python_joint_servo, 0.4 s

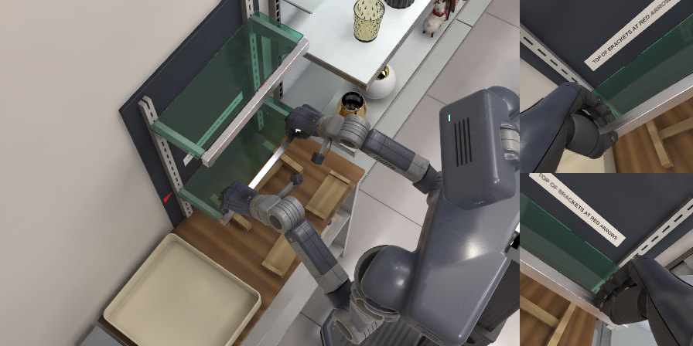R joints -34 7 21 107 -15 -59 13, 528 -129 1025, 32 -1 -95, 95 -1 32, 0, tips 14 42 123, 21 51 126, 4 50 125, -12 51 122, -27 53 109. L joints -3 9 -13 106 -12 -63 16, 531 122 1021, 28 0 -96, -96 1 -28, 11, tips 15 -32 124, 22 -58 125, 5 -59 125, -12 -59 121, -28 -55 109. Torso joints 725. Base. Camera 29 594 2528, 30 -34 -89, -81 -58 -5
right.servo_j([-0.594, 0.117, 0.370, 1.876, -0.263, -1.029, 0.231])
right.gripper.move(0.000)
right.move_thumb(0.014, 0.042, 0.123)
right.move_index(0.021, 0.051, 0.126)
right.move_middle(0.004, 0.050, 0.125)
right.move_ring(-0.012, 0.051, 0.122)
right.move_little(-0.027, 0.053, 0.109)
left.servo_j([-0.053, 0.161, -0.221, 1.841, -0.216, -1.101, 0.287])
left.gripper.move(0.011)
left.move_thumb(0.015, -0.032, 0.124)
left.move_index(0.022, -0.058, 0.125)
left.move_middle(0.005, -0.059, 0.125)
left.move_ring(-0.012, -0.059, 0.121)
left.move_little(-0.028, -0.055, 0.109)
torso.move(0.725)
base.move(0.000, 0.000, 0.000)

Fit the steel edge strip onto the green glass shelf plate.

right.servo_j([-0.594, 0.117, 0.370, 1.877, -0.264, -1.030, 0.232])
right.move_thumb(0.015, 0.043, 0.122)
right.move_index(0.021, 0.049, 0.125)
right.move_middle(0.004, 0.050, 0.124)
right.move_ring(-0.012, 0.052, 0.122)
left.servo_j([-0.054, 0.256, -0.211, 1.794, -0.157, -1.246, 0.270])
left.gripper.move(0.000)
left.move_thumb(0.018, -0.059, 0.112)
left.move_index(0.020, -0.043, 0.119)
left.move_middle(0.005, -0.051, 0.121)
left.move_ring(-0.012, -0.054, 0.120)
